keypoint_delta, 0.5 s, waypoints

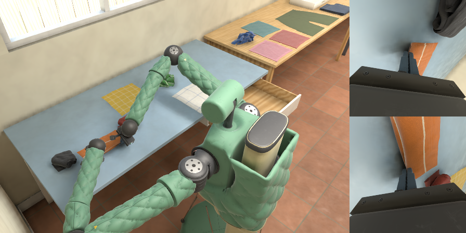R -321 1213 1163, -34 87 36, -60 -50 63, 2. L -465 1211 1025, -34 87 36, -60 -50 63, 2. Base. Camera 2031, -1 66 75, 100 1 0

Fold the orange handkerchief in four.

R498497503507507492489492510 L497497502488490513510508490
